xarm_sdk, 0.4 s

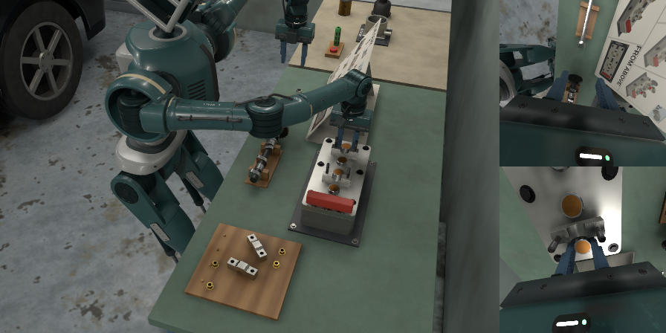R 535 68 940, 0 0 -100, -100 0 0, 30. L 316 256 1080, 0 0 -100, 100 0 0, 52. Base. Camera 616 -1061 1823, -24 71 -66, 95 32 0
right.set_servo_cartesian([534.6, 68.2, 939.9, 179.9, 0.0, -90.0])
right.set_gripper_position(230)
left.set_servo_cartesian([316.0, 255.7, 1080.0, -179.9, 0.0, 90.3])
left.set_gripper_position(398)
base.move(0.0, 0.0, 0.0)

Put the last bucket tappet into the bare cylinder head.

right.set_servo_cartesian([534.0, 68.1, 939.9, 179.9, 0.0, -90.0])
right.set_gripper_position(143)
base.move(-0.2, -0.1, 0.0)
